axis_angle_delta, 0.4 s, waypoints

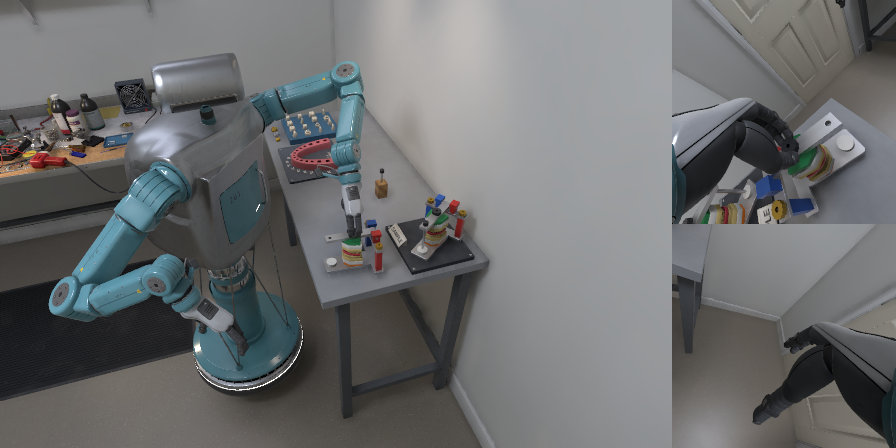R 318 -395 112, -9 0 -100, 100 0 -9, 96, tips 15 -12 123, 21 106 124, 4 106 125. L 472 51 142, -1 1 -100, -60 80 1, 20, tips 15 -31 124, 24 -66 125, 6 -65 124. Base. Camera 828 -822 963, -32 69 -65, 92 39 -4

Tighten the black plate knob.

right position: 0.0 0.0 0.0
left position: 0.1 -0.1 0.1; rotation: -0.01 -0.01 -1.00 27.8; gripper: 0.4; thumb: 0.1 -2.2 -0.8; index: -0.2 1.1 -0.3; middle: 0.0 0.9 -0.4
base: 0.0 0.0 0.0
